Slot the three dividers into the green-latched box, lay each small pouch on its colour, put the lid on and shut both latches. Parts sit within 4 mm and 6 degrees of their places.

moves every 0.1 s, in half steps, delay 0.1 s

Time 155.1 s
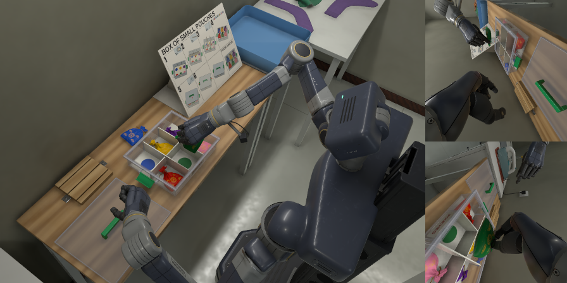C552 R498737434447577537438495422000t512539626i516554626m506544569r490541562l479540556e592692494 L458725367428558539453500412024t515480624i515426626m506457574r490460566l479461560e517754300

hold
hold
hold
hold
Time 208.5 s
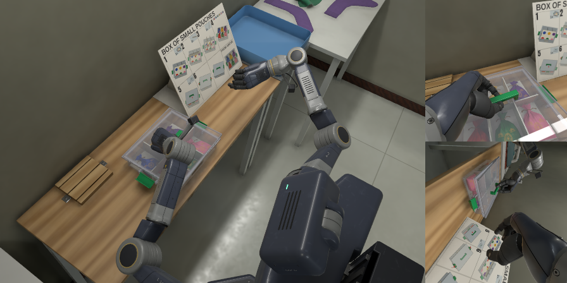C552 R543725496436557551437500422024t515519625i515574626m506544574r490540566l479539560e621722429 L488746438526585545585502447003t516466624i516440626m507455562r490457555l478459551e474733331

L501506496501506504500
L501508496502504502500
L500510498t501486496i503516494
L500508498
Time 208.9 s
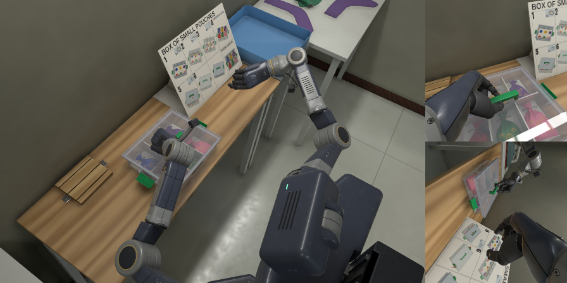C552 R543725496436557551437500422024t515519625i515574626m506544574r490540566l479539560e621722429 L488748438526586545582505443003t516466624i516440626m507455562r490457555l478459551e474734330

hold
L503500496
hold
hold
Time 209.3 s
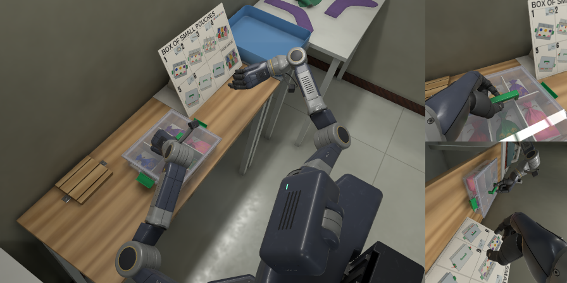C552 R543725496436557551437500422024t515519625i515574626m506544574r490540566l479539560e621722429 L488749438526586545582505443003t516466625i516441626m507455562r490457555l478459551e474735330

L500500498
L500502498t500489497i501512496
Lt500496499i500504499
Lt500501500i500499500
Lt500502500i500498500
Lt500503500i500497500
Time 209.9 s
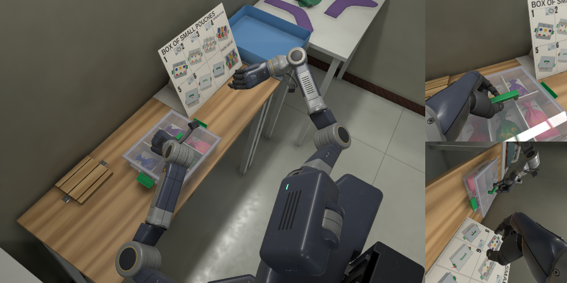C552 R543725496436557551437500422024t515519625i515574626m506544574r490540566l479539560e621722429 L488749438526586545582505443005t516467625i516440626m507455562r490457555l478459551e474735330

Lt500504500i500496500
Lt500509500i500491500m500501505r500502504l500500503
Lt500507500m500501504l500501503
Lm500501509r500502507l501503504
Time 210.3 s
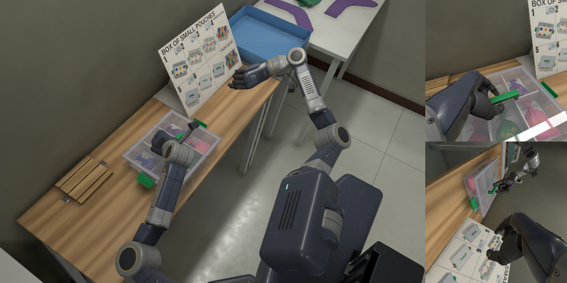C552 R543725496436557551437500422024t515519625i515574626m506544574r490540566l479539560e621722429 L488750438526586545582505443012t516472625i516435626m507455563r490457556l478459552e474735329

Lm500501507l501502505
Li499500500m499500506r500500502l500500503
Lr500500502l500499503
Lm500499502r500501503l500500502
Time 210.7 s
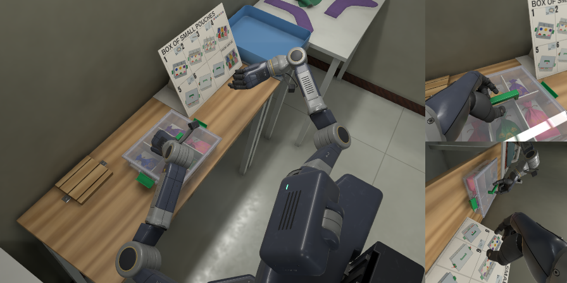C552 R543725496436557551437500422024t515519625i515574626m506544574r490540566l479539560e621722429 L488750438526586545582505443019t515477625i515429626m507457572r490459563l478461557e474735329

hold
Lm500500501r500500502
Lr500500501
hold
R499498496498502500500t500497500i500502500 L501496496
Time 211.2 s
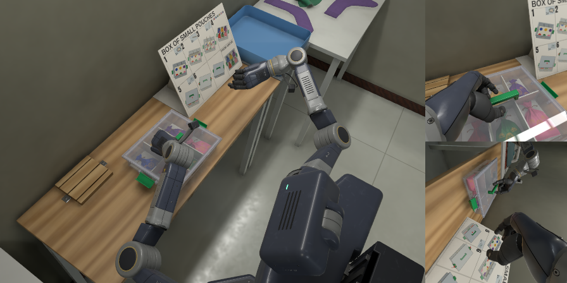C552 R543725496436557551437500422024t515519625i515574626m506544574r490540566l479539560e621722429 L488749438526586545582505443019t515477625i515429626m506457574r490460566l478461559e474735329

R495492493493508495500t500492500i500508500 L499482494502500500500
R491488489485514490500 L496468487506498503500t499503500i500498500
R486488482479520489500 L489470466513494506500t499511500i500489500e478506473
R483492479477522489500 L480480443523492509500t500511500e465530445
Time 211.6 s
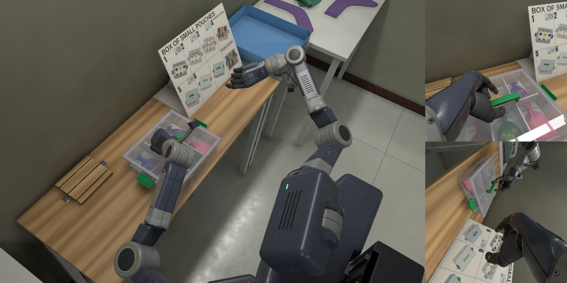C552 R542724495443564551431497427035t515513625i515581626m506544574r490540566l479539560e621720429 L488745437524584548583508444021t515478625i515428626m506457574r490460566l478461559e473735329

R481496479475522489500 L472492427529490512500
R481498479475522489500 L470500423530490514500i500497499
R480502481473522490500 L472506422528492514500
R482504481473522492500e495478503 L472510422528492516500e495566406
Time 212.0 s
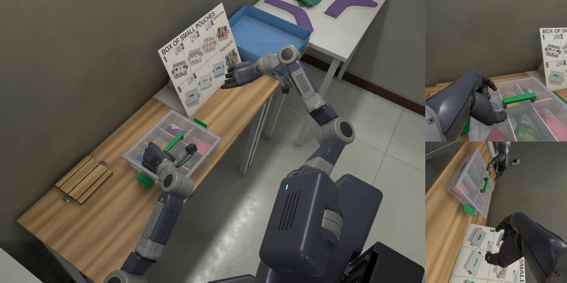C552 R538724491457578546420491441036t515512625i515582626m506544574r490540566l479539560e621715429 L481744422513574566585526454035t515488625i515419625m506457574r490460566l478461559e466745314

R482506481473522494500e498480502 L472512422530494516500e508568400
R482506481473522494500 L471514419528494518500e525574394
R482508483472522496500 L471518419528494520500e543574391
R484510484472520498500 L472524425526496520500e562574389
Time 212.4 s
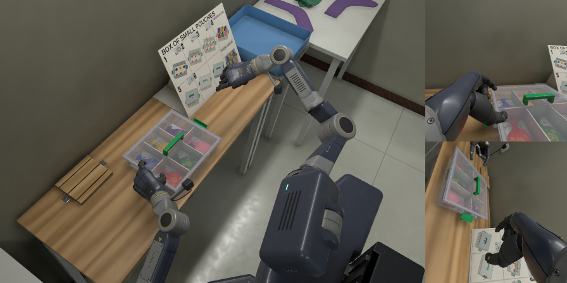C552 R534726487468589534410484458036t515512625i515582626m506544574r490540566l479539560e621711430 L474746406500559581582546466036t515488625i515418625m506457574r490460566l478461559e468761292

R484510484472520500500 L478540442520498515500e575568407
R486512484472520500500 L485552462514498512500e582556431
R486514486471520502500 L495552481509500507500e566538461
R486516486471520504500 L501542494
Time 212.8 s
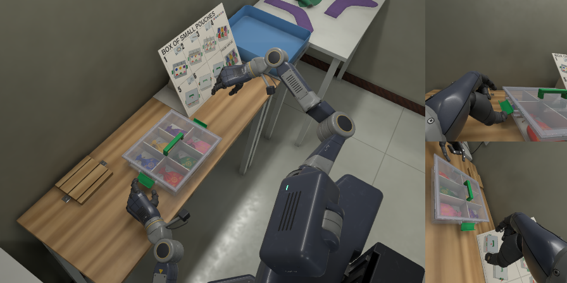C552 R531729483472594518405477477036t515512625i515582626m506544574r490540566l479539560e620710431 L469754395493547588577559475036t515488625i515418625m506457574r490460566l478461559e483775272

R488518486471520506500 L500524498
R488518486471518506500
R490520486471518508500
R490522486470518510500
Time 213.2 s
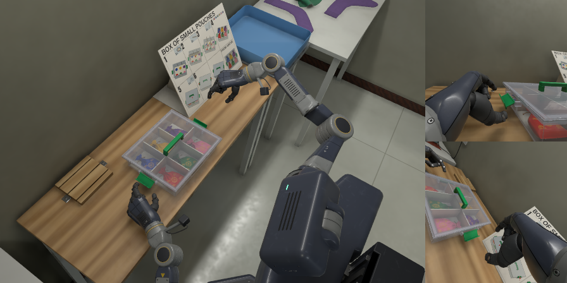C552 R528734480470595501405470497036t515512625i515582626m506544574r490540566l479539560e620713431 L469759395493546588577559475036t515488625i515418625m506457574r490460566l478461559e490778269

R491522489472518512500e509524493
R491524489472518514500
R493526489474518515500
R493528489473518517500
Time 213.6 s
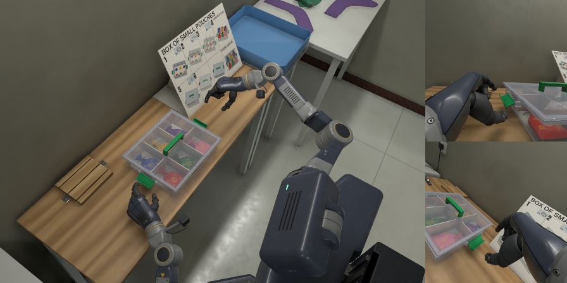C552 R525739478460590485409462518036t515512625i515582626m506544574r490540566l479539560e621719429 L469759395493546588577559475036t515488625i515418625m506457574r490460566l478461559e489778269

R495528491475516519500
R497528492477516521500
R497530492477516523500e511552475
R499532492479516523500
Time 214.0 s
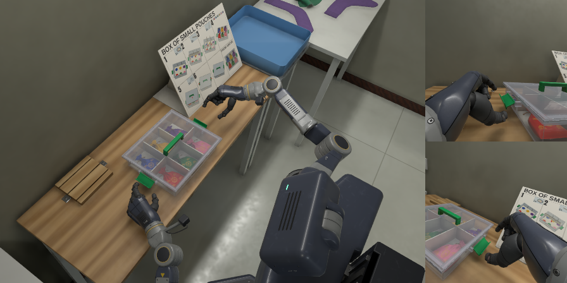C552 R524745476444579475419455537036t515512625i515582626m506544574r490540566l479539560e624730425 L469759395493546588577559475036t515488625i515418625m506457574r490460566l478461559e489778269

R499534492481514524500
R499536492480514526500
R501536494482514528500
R501536494486514528500
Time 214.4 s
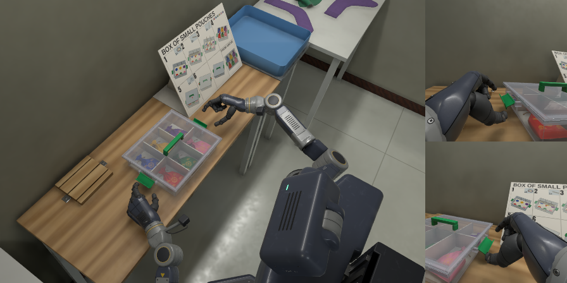C552 R523753474428563471433447553036t515512625i515582626m506544574r490540566l479539560e625744418 L469759395493546588577559475036t515488625i515418625m506457574r490460566l478461559e489778269

R503532496489512525500
R503524496491510521500
R500514498
R500504498499500504500
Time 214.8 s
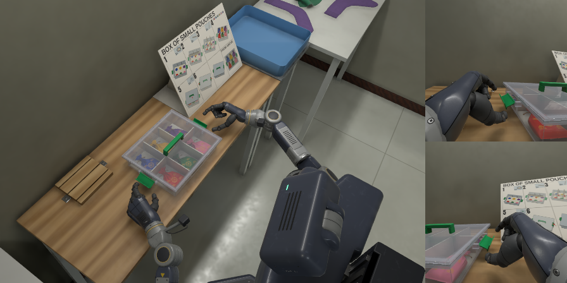C552 R522759474416547473448441562036t515512625i515582626m506544574r490540566l479539560e621758409 L469759395493546588577559475036t515488625i515418625m506457574r490460566l478461559e489778269

hold
R501498496500500500500
hold
R499500496 L500500498
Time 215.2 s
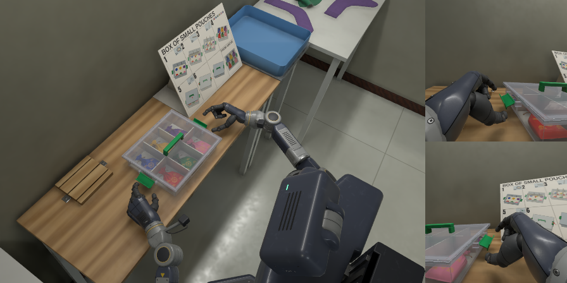C552 R522759474415546473448441562036t515512625i515582626m506544574r490540566l479539560e621760409 L469759395493546588577559475036t515488625i515418625m506457574r490460566l478461559e489778269

R493508491 L503510506
R486518484 L505520519
R480522483 L507524525
R476520485 L505520525
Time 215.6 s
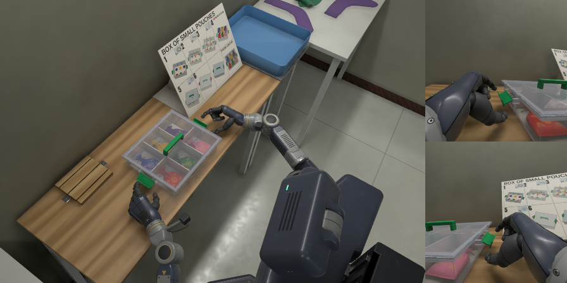C552 R520762472415546473448441562036t515512625i515582626m506544574r490540566l479539560e620761408 L470762398493546588577559475036t515488625i515418625m506457574r490460566l478461559e491779271

R473512490 L497512524
R472504498 L489504523
R475500507 L483500520
R477498509 L480498515e473488517
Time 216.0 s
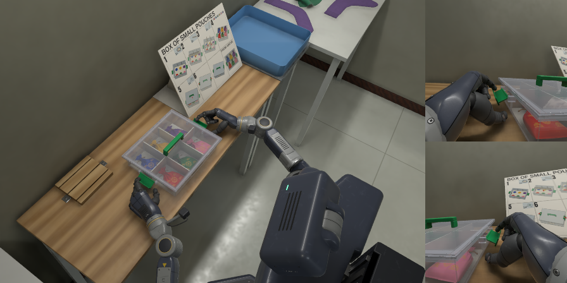C552 R514765471416546473448441562036t515512625i515582626m506544574r490540566l479539560e617763408 L469764404493546588577559475036t515488625i515418625m506457574r490460566l478461559e490779276

R482494512 L481496509e474488511
R488490514 L479492503
R498484514 L483484494
R506480513 L488480486
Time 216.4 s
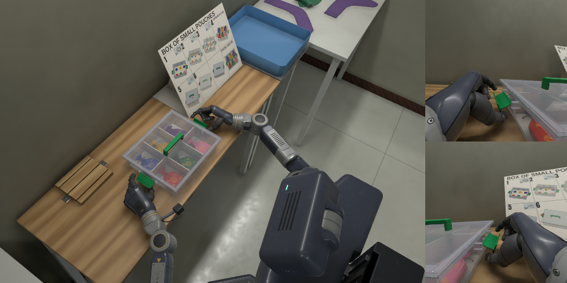C552 R511764475416546473448441562036t515512625i515582626m506544574r490540566l479539560e614762412 L464764406493546588577559475036t515489625i515418625m506457574r490460566l478461559e485777278

R509476511 L490478484
R507476509 L492476487
R505474507e506482513 L493476491t500500499
R503474505 L495474493
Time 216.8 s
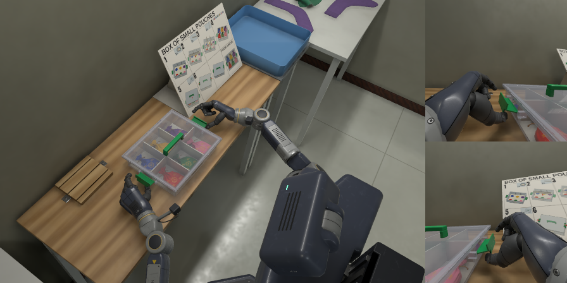C552 R512759477416546473448441562037t515511625i515582626m506544574r490540566l479539560e614760414 L462759404493546588577559475036t515489625i515418625m506457574r490460566l478461559e483775277

R500474500t501500499 L498474498
R497474495 L500476502
R493478493 L503480505
R493482491 L505482507
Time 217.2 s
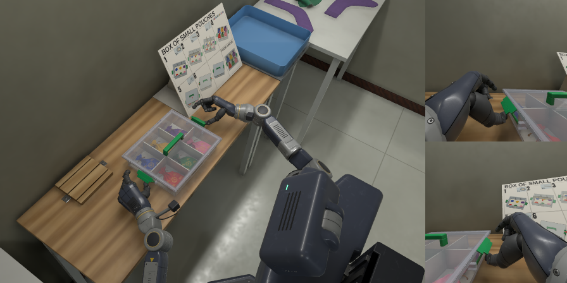C552 R512754478416546473448441562037t515511624i515582626m506544574r490540566l479539560e615757416 L462754404493546588577559475037t515489624i515418625m506457574r490460566l478461559e479772278

R493486489 L507486509
R495490489 L507490507t500499501
R497494492t500501501 L504494503e491492507
hold
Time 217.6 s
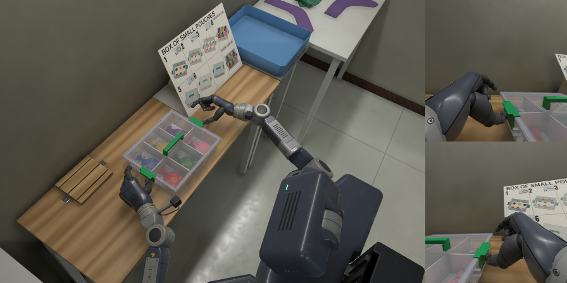C552 R510752476416546473448441562037t515511624i515582626m506544574r490540566l479539560e616756416 L463751406493546588577559475037t515489624i515418625m506457574r490460566l478461559e477771281

hold
hold
R516492500 L505494480
R534486503 L509488463
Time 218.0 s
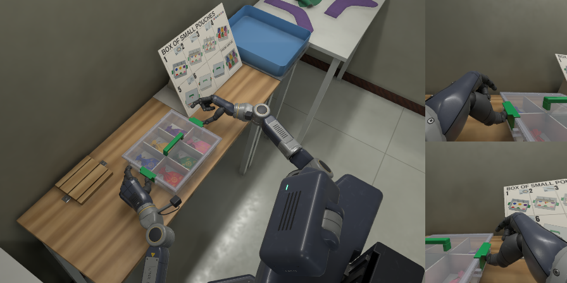C552 R511751476416546473448441562037t515511625i515582626m506544574r490540566l479539560e616756416 L463751406493546588577559475036t515489625i515418625m506457574r490460566l478461559e476770281

R546476506e523486495 L511480453
R549468509e526478500 L509470449
R549452511e520480503 L507452448
R547436512e512482504 L505436448
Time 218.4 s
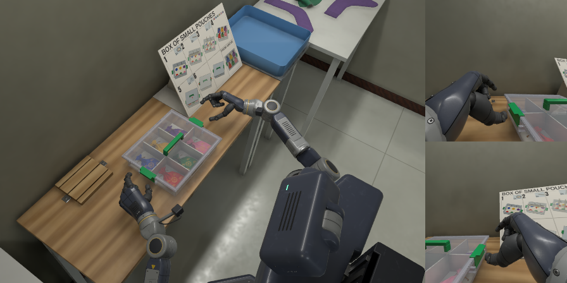C552 R520746478415546473448441562036t515512625i515582626m506544574r490540566l479539560e620753415 L465746396493546588577559475036t515489625i515418625m506457574r490460566l478461559e477771274

R543430512e513472510 L505430452
R539434511 L504432456
R531446508e507480509 L503446466
R522462505e497496506 L503464476
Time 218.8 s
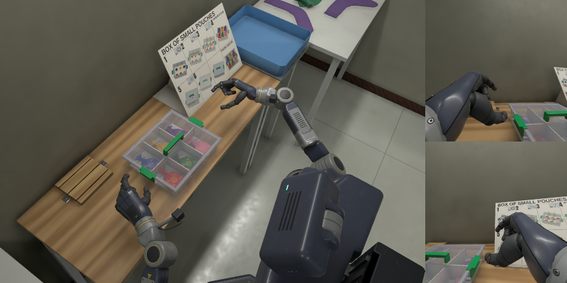C552 R529732481416546473448441562036t515512625i515582626m506544574r490540566l479539560e624748417 L465732386493546588577559475036t515489625i515418625m506457574r490460566l478461559e471764269

R510480501 L502482486
hold
hold
hold
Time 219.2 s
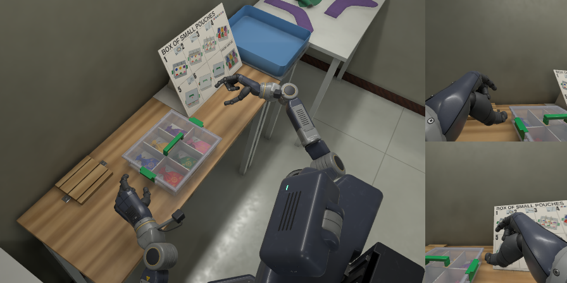C552 R531728482416546473448441562036t515512625i515582626m506544574r490540566l479539560e624747417 L466728384493546588577559475036t515489625i515418625m506457574r490460566l478461559e468762268

hold
hold
hold
hold
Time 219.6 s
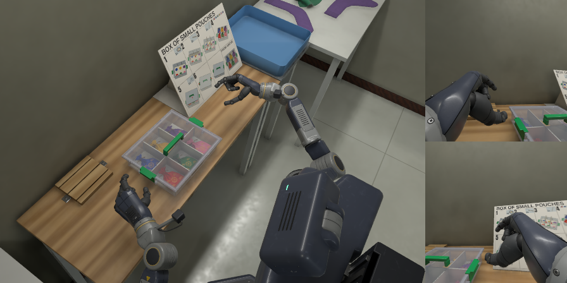C552 R531728482416546473448441562036t515512625i515582626m506544574r490540566l479539560e624747417 L466728384493546588577559475036t515489625i515418625m506457574r490460566l478461559e468762268

hold
hold
hold
hold
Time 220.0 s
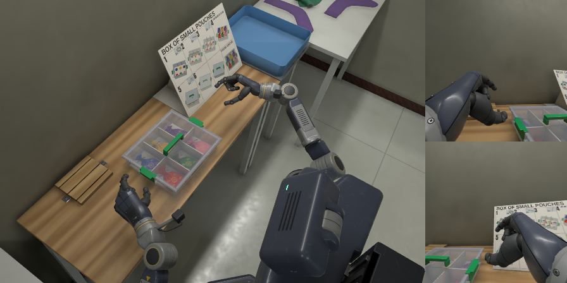C552 R531728482416546473448441562036t515512625i515582626m506544574r490540566l479539560e624747417 L466728384493546588577559475036t515489625i515418625m506457574r490460566l478461559e468762268

done
